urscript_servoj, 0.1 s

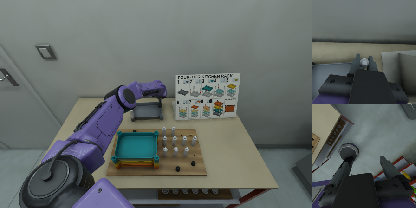R joints 165 -15 -52 100 52 -99 -23, 373 -453 475, 0 0 -100, 0 -100 0, 94. L joints 89 30 36 36 -59 -34 50, 735 486 84, 52 27 -81, 47 -88 1, 25. Torso joints 833. Base. Head 38 44. Camera 116 51 734, 57 44 -69, 61 -79 0
servoj([2.8763, -0.2680, -0.9046, 1.7522, 0.9081, -1.7325, -0.3963]) # right
rq_move(0) # right
servoj([1.5511, 0.5220, 0.6342, 0.6322, -1.0365, -0.5882, 0.8669]) # left
rq_move(188) # left
set_torso([0.833])
set_base([0.000, 0.000, 0.0000])
set_head([0.6564, 0.7612])

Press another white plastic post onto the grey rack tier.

servoj([1.5429, 0.5182, 0.6350, 0.6245, -1.0343, -0.5860, 0.8637]) # left
rq_move(255) # left
set_base([0.000, 0.000, 0.0002])
set_head([0.6536, 0.7611])
